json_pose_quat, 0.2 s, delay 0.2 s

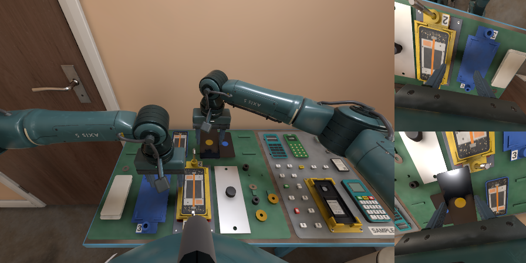R 517 -42 82, 0 1 -100, 2 100 1, 64. L 359 83 82, 1 -1 -100, 0 100 -1, 65. Base. Head 0 43. Camera 112 0 502, 73 0 -68, 0 -100 0
{"right": {"position": [0.517, -0.042, 0.082], "rotation": [0.002, 0.009, 1.000, 0.003], "gripper": 0.064}, "left": {"position": [0.359, 0.083, 0.082], "rotation": [0.004, -0.002, 1.000, -0.004], "gripper": 0.065}, "base": [0.000, 0.000, 0.000], "head": [-0.001, 0.751]}

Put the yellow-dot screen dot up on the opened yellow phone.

{"right": {"position": [0.424, -0.090, 0.089], "rotation": [-0.003, 0.008, 1.000, 0.000], "gripper": 0.059}, "left": {"position": [0.358, 0.188, 0.071], "rotation": [0.002, -0.001, 1.000, -0.003]}}
